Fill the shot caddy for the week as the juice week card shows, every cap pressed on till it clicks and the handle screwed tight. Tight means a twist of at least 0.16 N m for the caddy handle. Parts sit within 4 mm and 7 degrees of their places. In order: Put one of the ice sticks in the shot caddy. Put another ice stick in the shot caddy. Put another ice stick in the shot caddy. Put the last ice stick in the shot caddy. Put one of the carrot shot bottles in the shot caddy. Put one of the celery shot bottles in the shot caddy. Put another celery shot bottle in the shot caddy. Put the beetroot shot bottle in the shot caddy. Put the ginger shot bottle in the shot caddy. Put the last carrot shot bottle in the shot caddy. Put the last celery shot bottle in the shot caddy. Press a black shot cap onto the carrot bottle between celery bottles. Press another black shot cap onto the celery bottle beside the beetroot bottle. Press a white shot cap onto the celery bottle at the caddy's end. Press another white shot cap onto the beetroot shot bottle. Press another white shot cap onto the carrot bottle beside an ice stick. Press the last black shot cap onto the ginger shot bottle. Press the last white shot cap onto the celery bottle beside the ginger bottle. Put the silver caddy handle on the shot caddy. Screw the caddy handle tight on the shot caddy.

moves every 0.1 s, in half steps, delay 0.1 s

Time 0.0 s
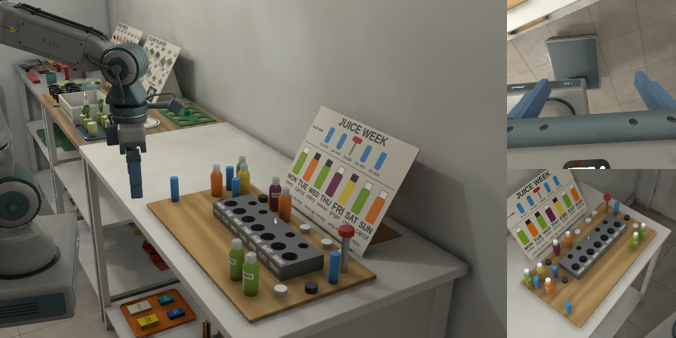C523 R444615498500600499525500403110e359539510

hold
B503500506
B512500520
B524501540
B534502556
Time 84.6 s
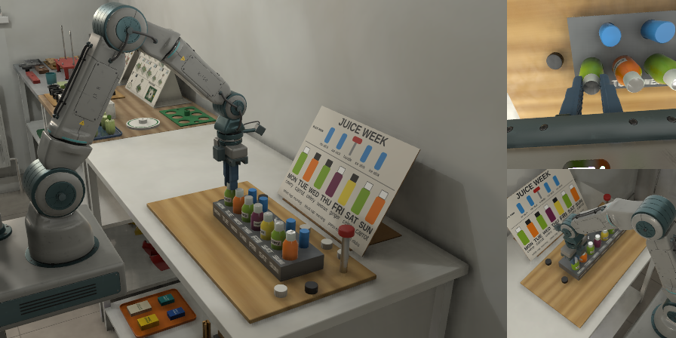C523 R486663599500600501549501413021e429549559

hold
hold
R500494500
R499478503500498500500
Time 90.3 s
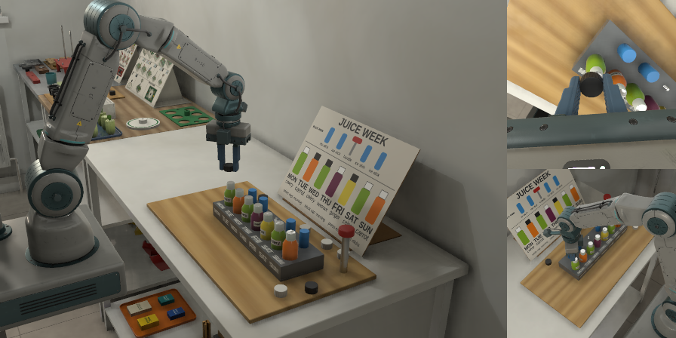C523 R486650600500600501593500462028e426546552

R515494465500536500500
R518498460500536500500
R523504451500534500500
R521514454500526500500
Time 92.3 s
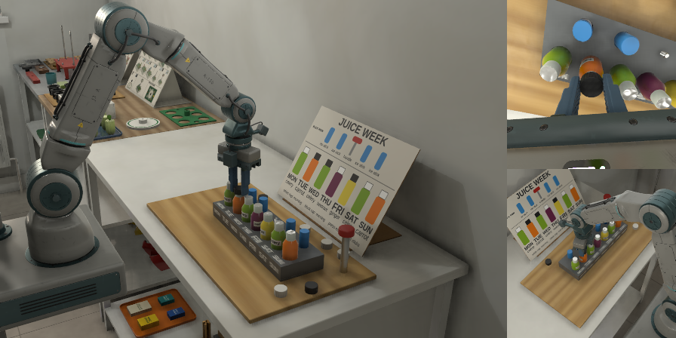C523 R492662587500600501576500435028e432548552

R500502500
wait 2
R500510500
R500516500
R500520500
R500524500
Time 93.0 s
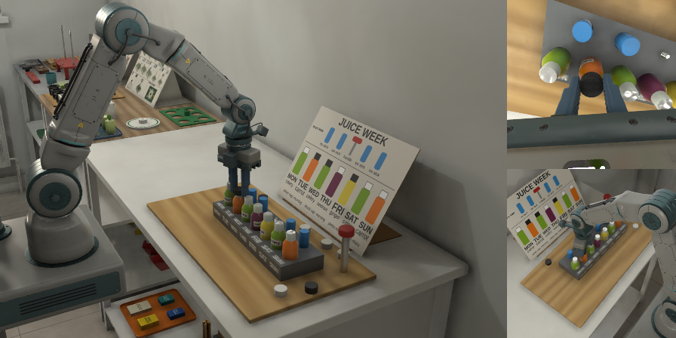C523 R492662587501600501576500435028e432549552

hold
R499520498
R499512498
R499504498
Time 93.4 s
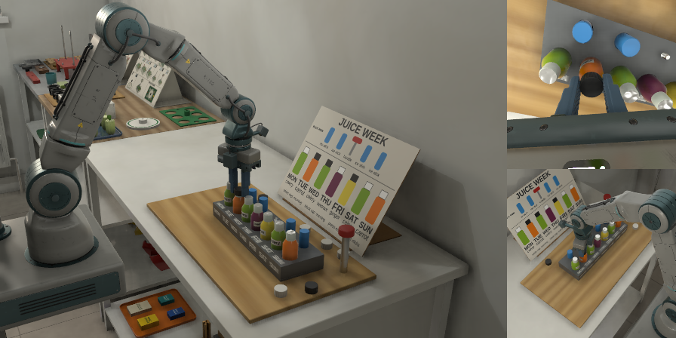C523 R492663587501600501576500435029e432549552

R499502498
hold
hold
R499502498500500500516
hold
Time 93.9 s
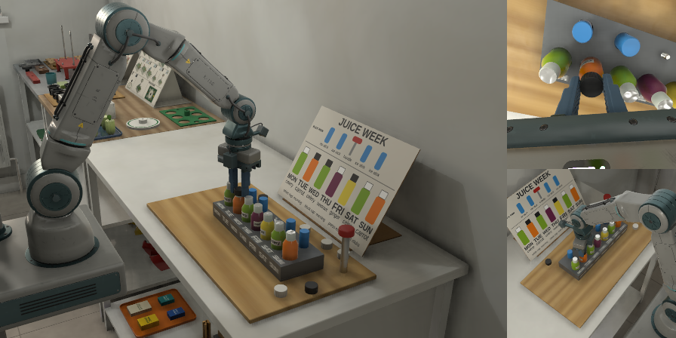C523 R492663587500600501576500435028e432549552

hold
hold
R502488504
R504468509
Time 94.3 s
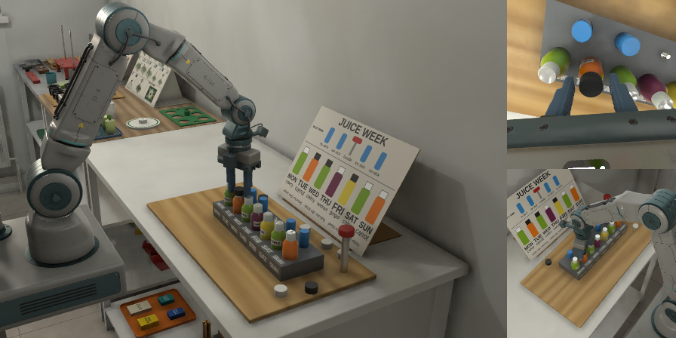C523 R492662587500600501576500435044e431548552

R512458528500504500500
R524466555500510500500
R534488579500520500500
R541508591500530500500
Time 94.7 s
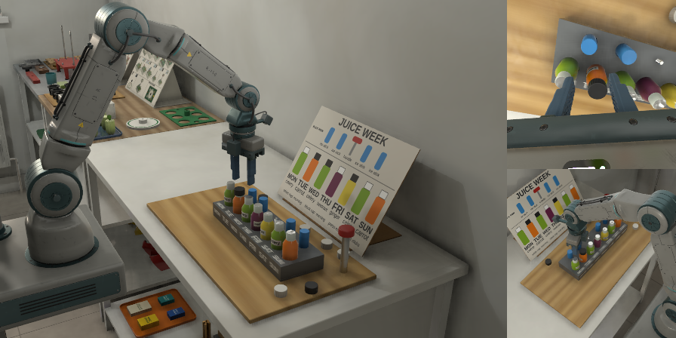C523 R495656595500600501573500432044e431549553

R543526595500534500500
R543538595500534500500
R540554587500528500500
R535566576502520499500
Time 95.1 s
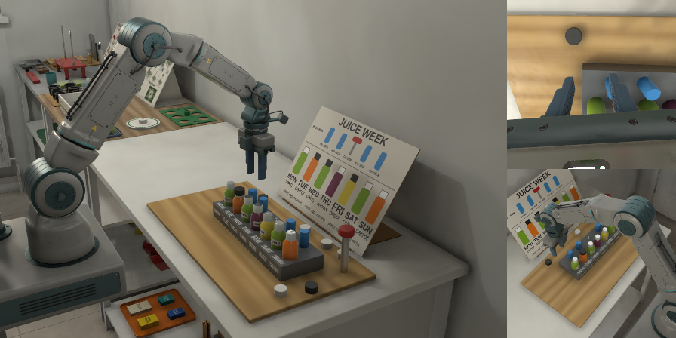C523 R505663616500600500553500416044e443561569

R525570552502510499500
R514562527
R504542509
R501520502
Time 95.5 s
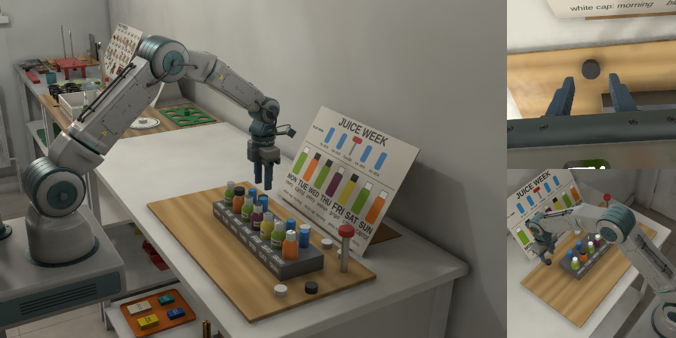C523 R508675624499600501549501413044e449570575

hold
hold
hold
R499510498500500500503
R499522498
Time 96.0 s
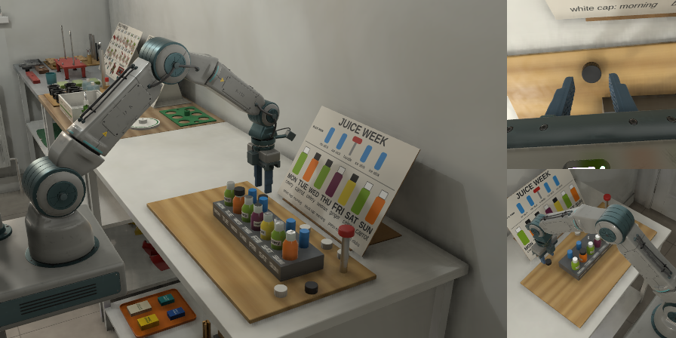C523 R508677624500600501550501413048e449571576

R499532498
R500534500
R500528500
R500522500
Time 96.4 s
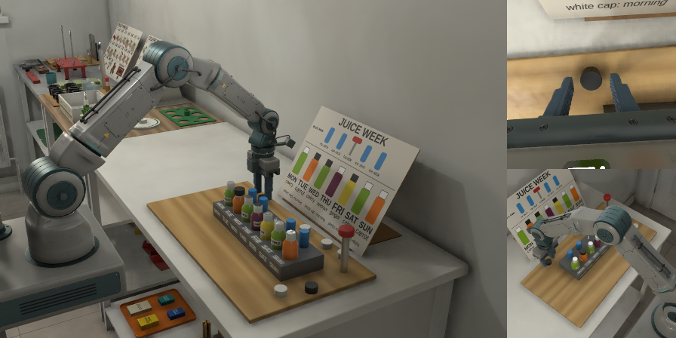C523 R508683624500600501550501413047e451573577

R500514500
hold
hold
R500498500
R500498500500500500460
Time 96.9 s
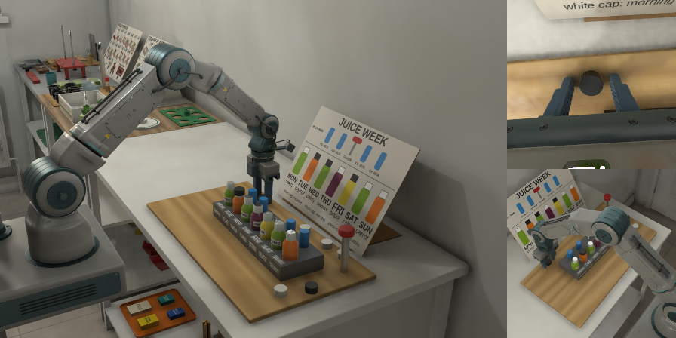C523 R508685624500600501550501413047e452574578

R500500500500500500460
R500500500500500500470
hold
R500496500
R499474498
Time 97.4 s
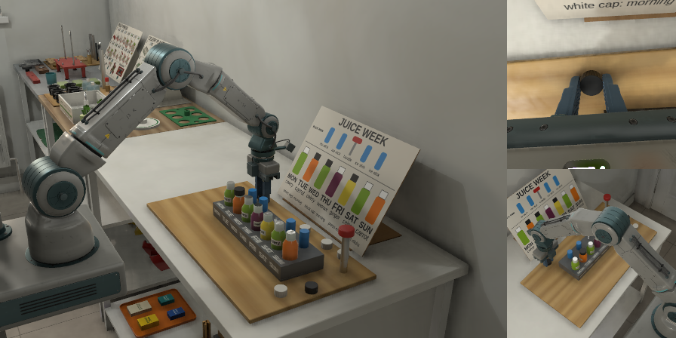C523 R508685624500600501550501413028e452574578

R499448492
R494426472
R488416451
R483418431
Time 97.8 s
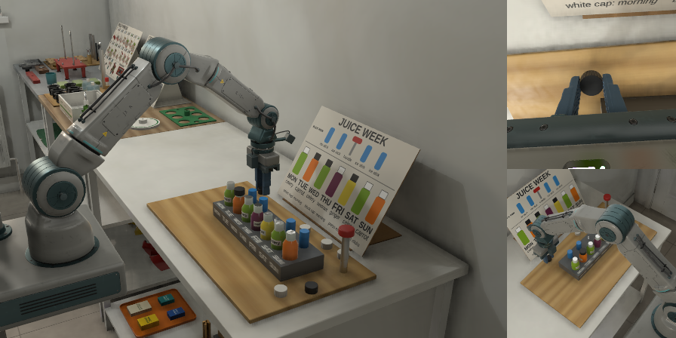C523 R508674620500600501550501413028e447566572

R480426419
R481438410
R481444406
R478452403
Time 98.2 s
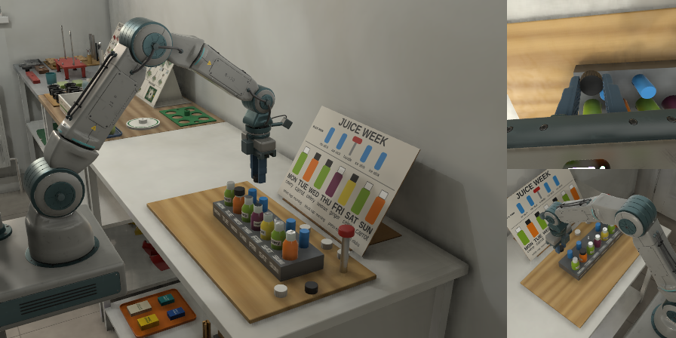C523 R504659603500600501550501413028e438554560

R477458401
R478472398
R480486404
R486506432
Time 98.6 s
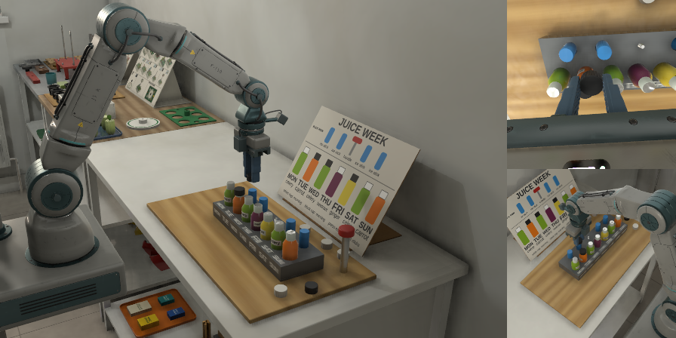C523 R499652583500600501550501413028e429547549

R492520462
R498518486
R500508496
hold
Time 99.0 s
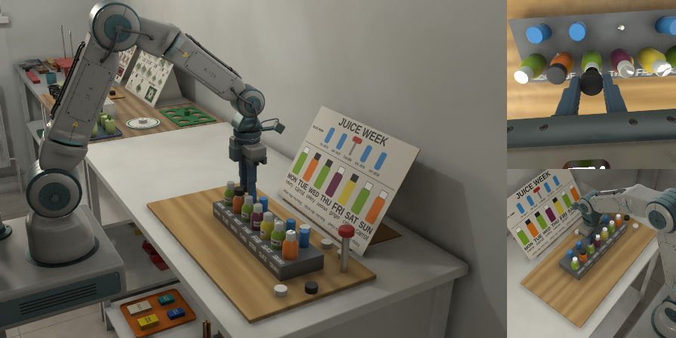C523 R498654576500600501550501413028e429546548

hold
R501510502
R503520501
R503522501
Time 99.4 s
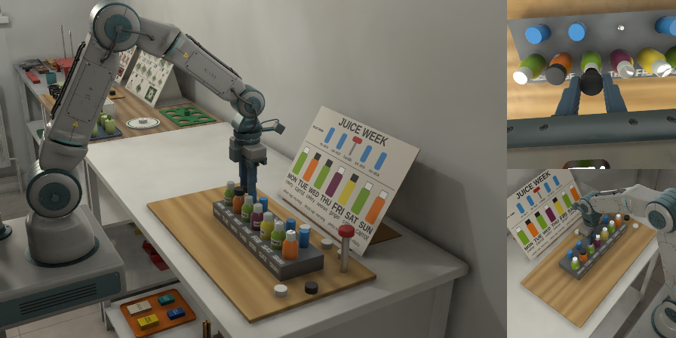C523 R498656576500600501550501413028e430547548

R502516499
R500512500
R500512500
R500514500
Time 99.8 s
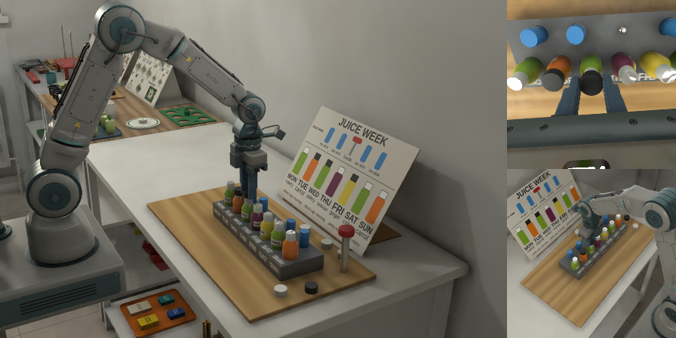C523 R498659576500600501550501413028e431548549

R500514500
R500514500
R500512500
R500508500
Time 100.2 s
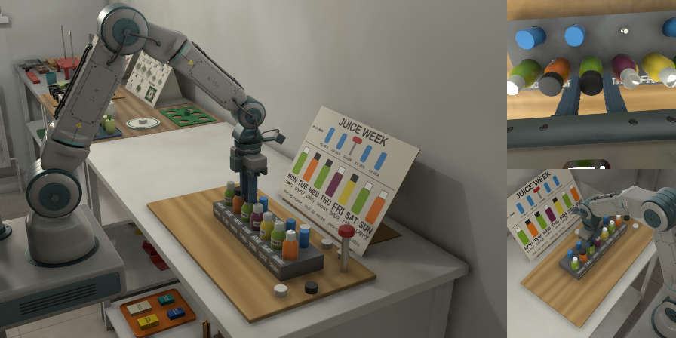C523 R498662576500600501550501413028e433549549

hold
hold
R500510500
R500516500
R500520500
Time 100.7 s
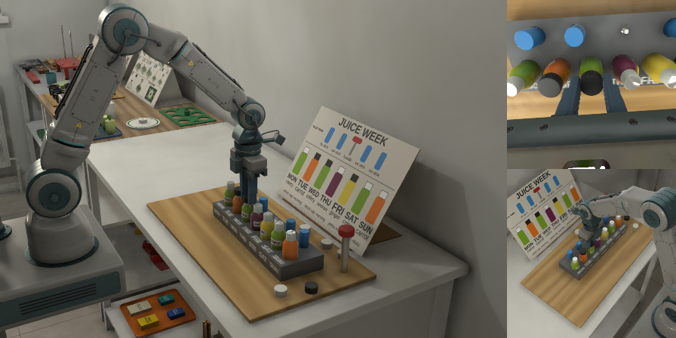C523 R498662576501600501550501413028e433549550

R500522500
R500522500
R500520500
R500512500
R500504500
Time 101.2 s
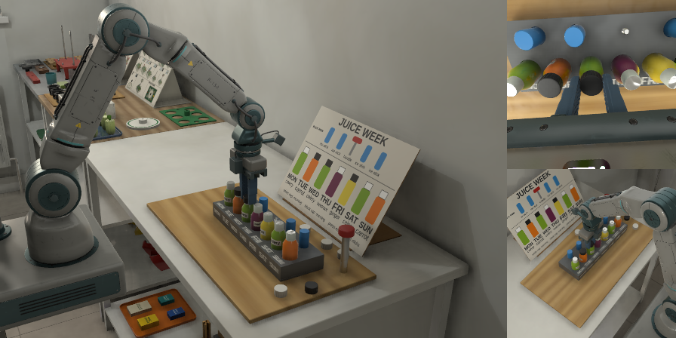C523 R498662576501600501550501413028e433549550

R500502500
hold
hold
R500502500500500500516
hold
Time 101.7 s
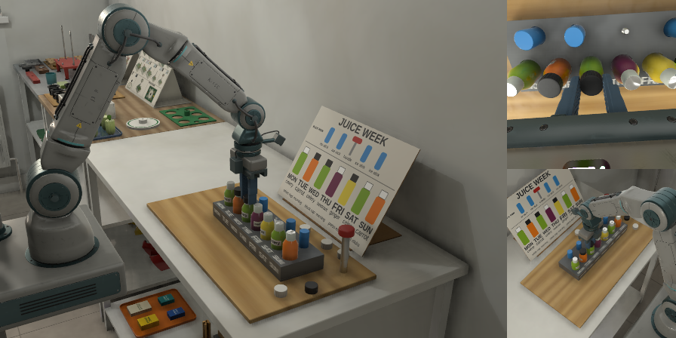C523 R498662576500600501550501413036e433549549

hold
hold
R502488499
R506468499
R524460500
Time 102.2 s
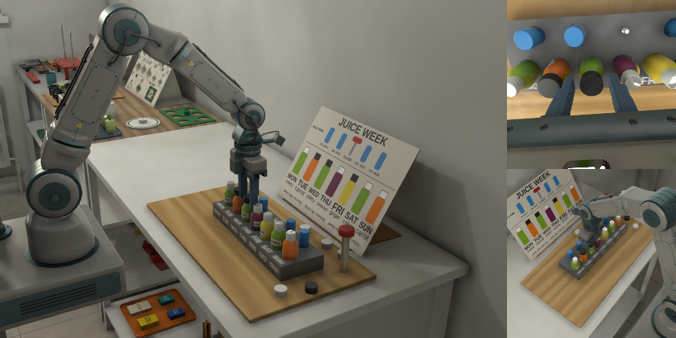C523 R498662576500600501550501413044e433549549

R551468502
R577490502
R595514503499502503500
R599532503
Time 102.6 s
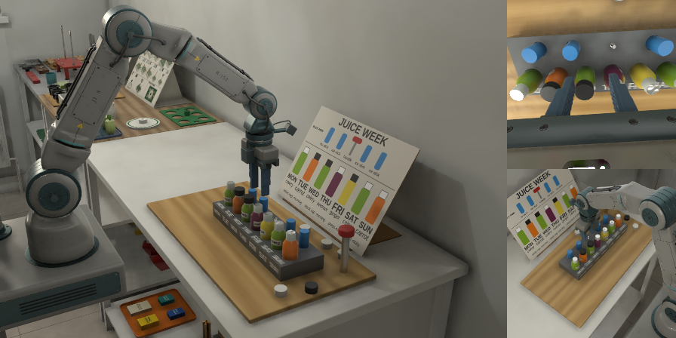C523 R508656576500600501550501413044e436550550

R599544503500500500500
R590554503
R579566501
R557568502499500498500
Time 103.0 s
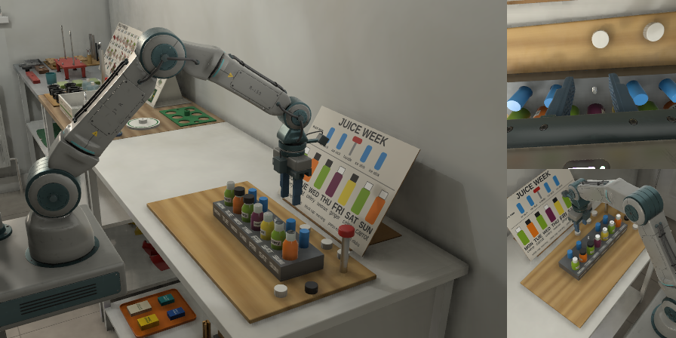C523 R530666577499600501549501413044e457567553

R531558502
R510538502
hold
R500504500
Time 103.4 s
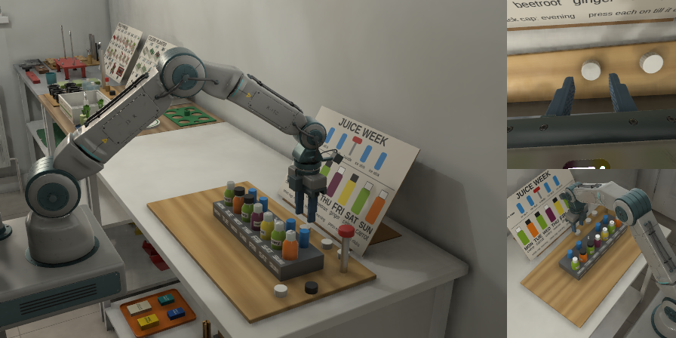C523 R535676577499600501549501413044e462573555

hold
hold
R500512500500500500503
R501522502
R501532502
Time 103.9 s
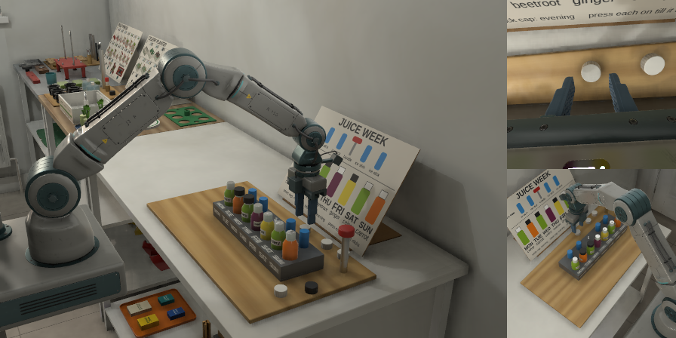C523 R535678577500600501549501413047e462574555

R500534500
R500530500
R500524500
R502512499
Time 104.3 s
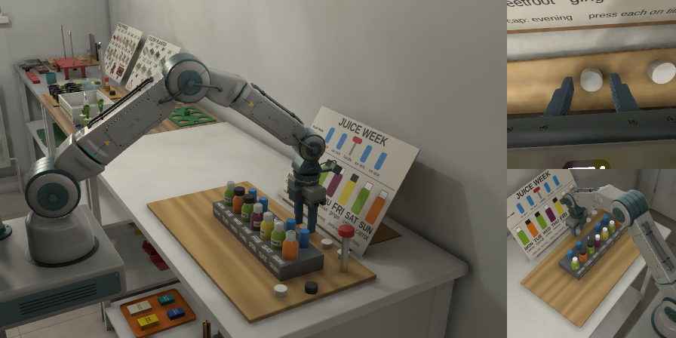C523 R535684577500600501549501413047e465577555

R500504500
hold
hold
R500500500500500500460
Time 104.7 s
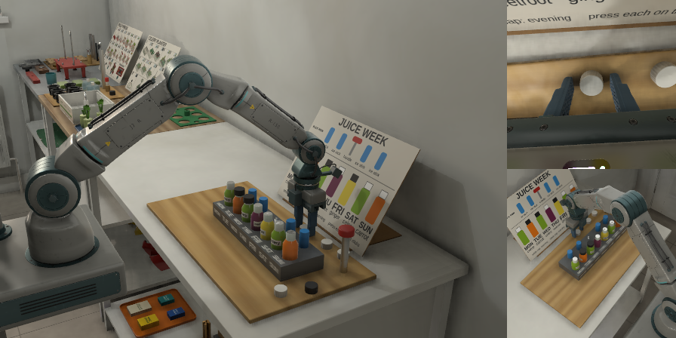C523 R535685577500600501549501413047e465577556

R500500500500500500460
R500500500500500500461
hold
R500488500
R496466502
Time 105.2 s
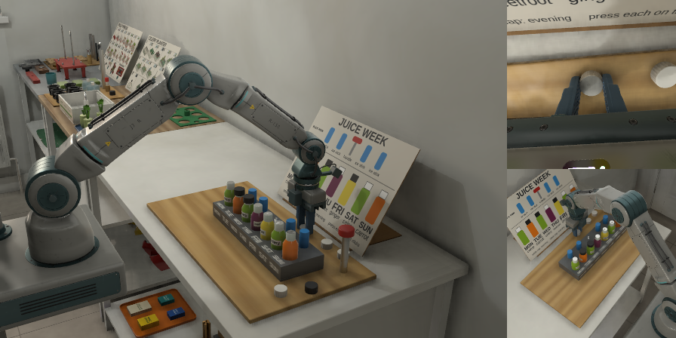C523 R535685577500600501549501413028e465577556

R485442506
R464428513
R449426522
R434432528
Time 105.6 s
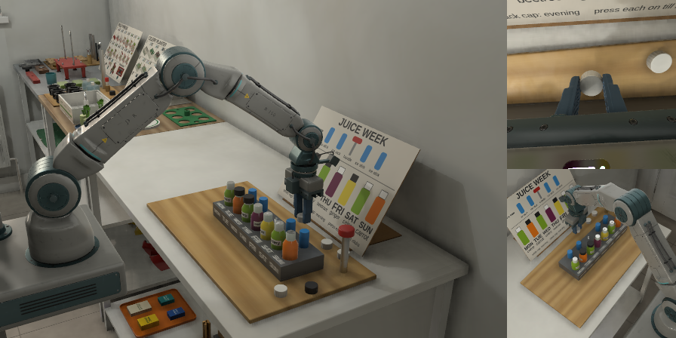C523 R531673579500600501549500413028e457567555

R425440532
R420446532
R418450533
R417454536
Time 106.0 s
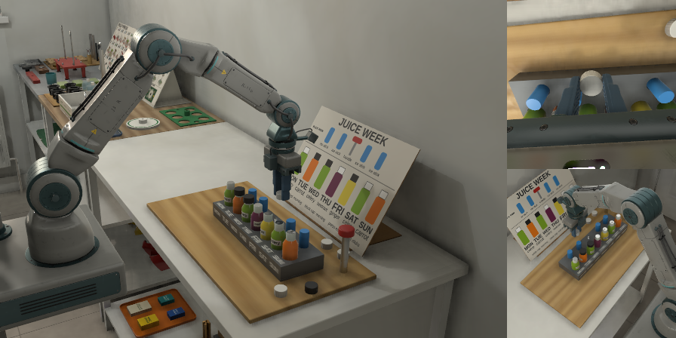C523 R516661585500600500549500413028e443556556

R414458539
R413464540503500501500
R414474537
R415484535
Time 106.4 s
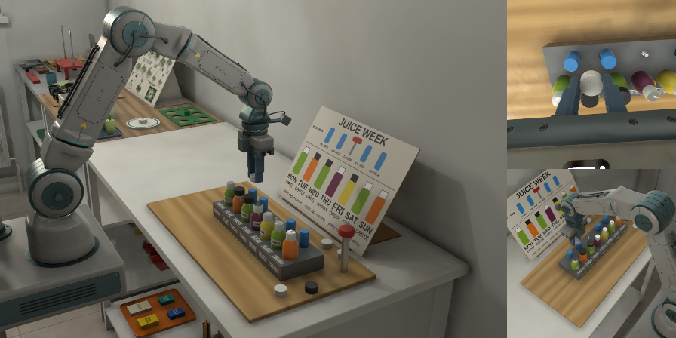C523 R500653593500600501549500413028e433550555

R432500529
R459516520
R482520510
R494512502
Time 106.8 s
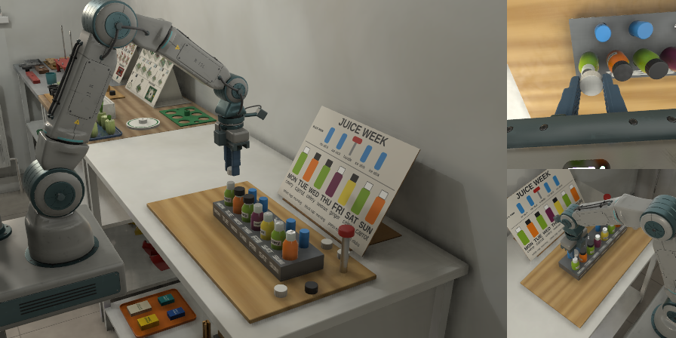C523 R486653599500600501549501413028e425546556

R498502501
hold
hold
R500510500
R499520498
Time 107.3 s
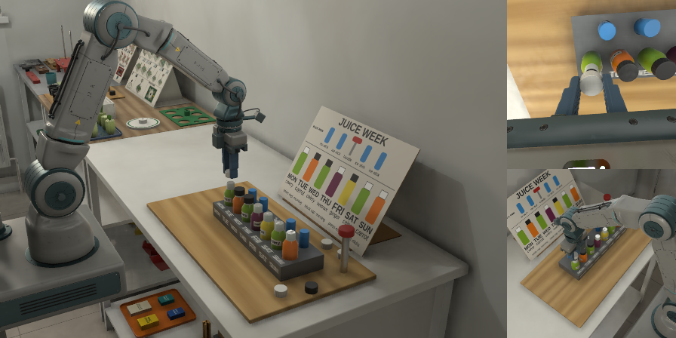C523 R486654599500600501549501413028e425546556

R499522498
R500518500
R500514500
R500512500
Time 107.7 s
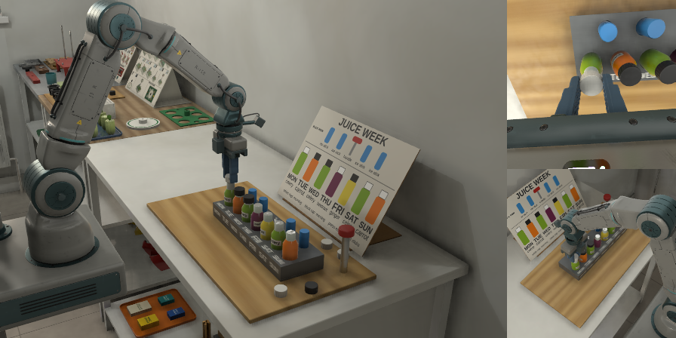C523 R485658599500600501549501413028e427548557

R500512500
R500514500
R500514500
R502512499
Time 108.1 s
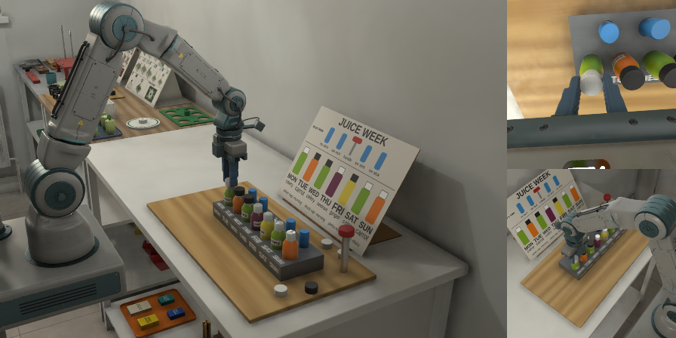C523 R485661599500600501549501413028e428548558

hold
R500506500
hold
hold
R500510500
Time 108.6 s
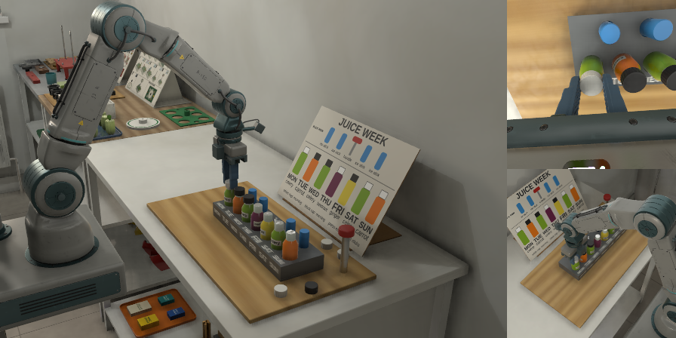C523 R486662599500600501549501413028e428548558

R500516500
R500520500
R500524500
hold
R500522500
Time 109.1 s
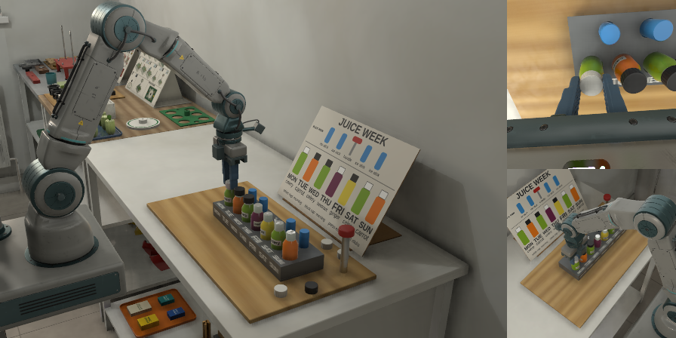C523 R486662599501600501549501413028e429549558

R500512500498500501500
R499504498
R499502498
hold
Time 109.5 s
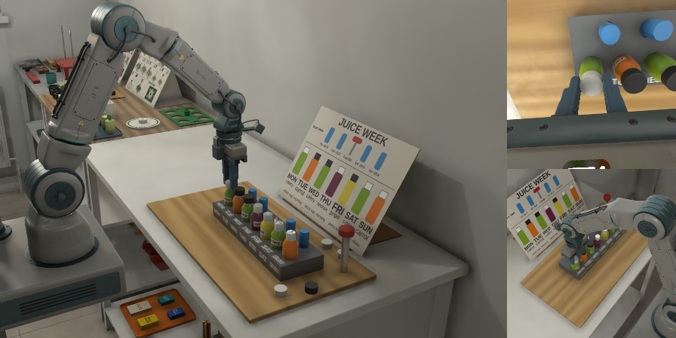C523 R486662599500600501549501413028e428548558

hold
R500502500498500501516
hold
hold
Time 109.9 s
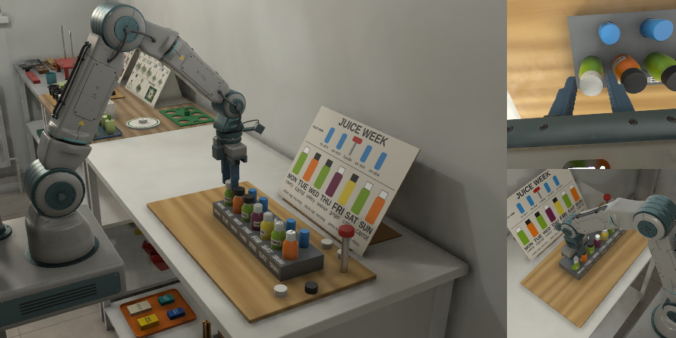C523 R486662599500600501549500413044e428549558

hold
R501488497
R505468496
R520458485
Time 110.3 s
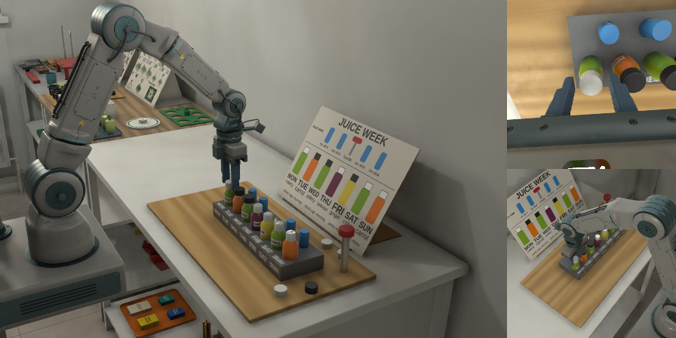C523 R486660598500600500549500413044e427548557

R542462471
R566480456
R581496446
R588510441
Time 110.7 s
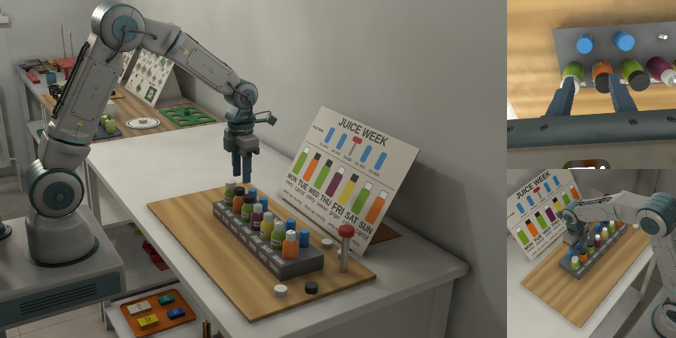C523 R498655591500600501549500413044e431549555

R589518440
R588522442
R588524441
R588528441
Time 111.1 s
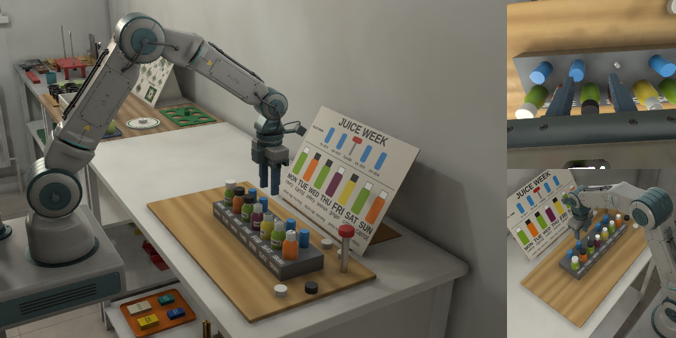C523 R516659578500600501549501413044e444556552

R588530441
R587532443
R587532443
R583536445
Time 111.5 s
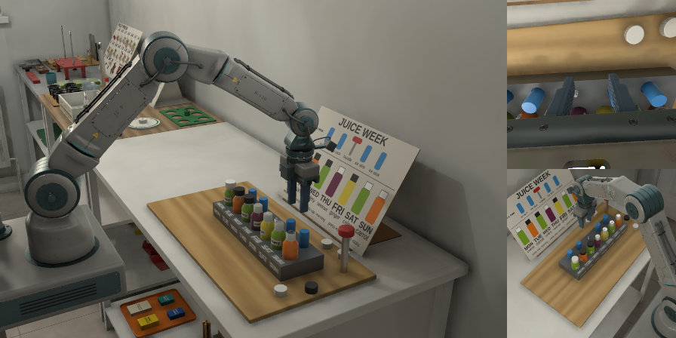C523 R534665566500600501549501413044e457566549

R577542447
R561544459
R538544477
R516532491499498498500
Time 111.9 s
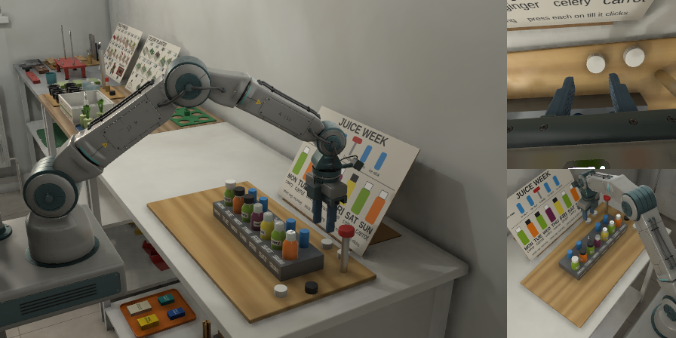C523 R547674557500600501549501413044e467578546

hold
R500502500
hold
hold
R501510502500500500503
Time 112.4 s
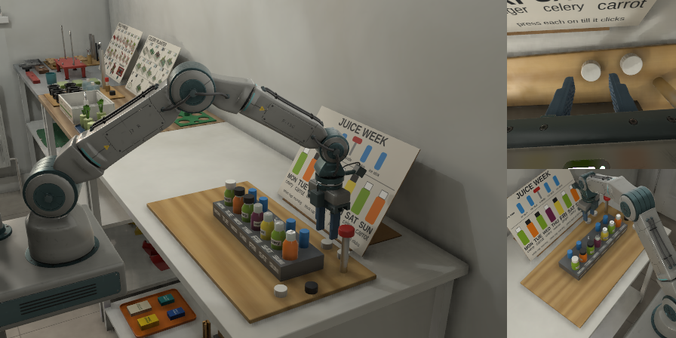C523 R547676557500600501550501413044e468579546

R503522501
R503532501
R503534501
R500530500
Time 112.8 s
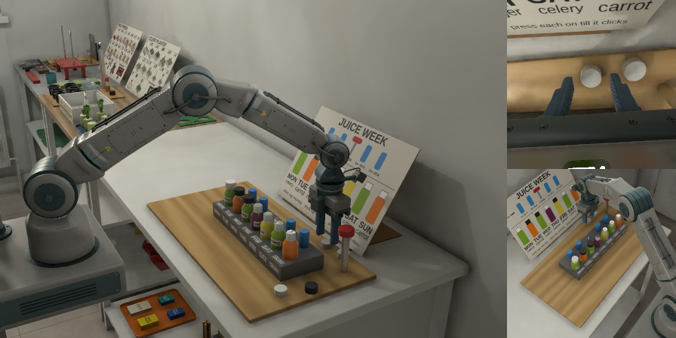C523 R548682558500600501550501413047e470581546

R500524500
R500512500
hold
R500500500
